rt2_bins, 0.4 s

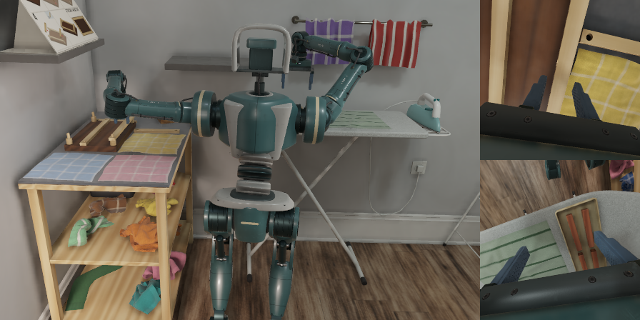R 389 -150 251, 0 0 -100, 0 100 0, 110. L 247 627 85, 20 2 -98, 10 -99 0, 44. Base. Camera -1487 -74 660, 92 8 -39, 10 -99 3

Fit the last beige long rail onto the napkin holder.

0 128 128 128 128 128 128 0 128 130 134 128 128 128 153 128 128 128
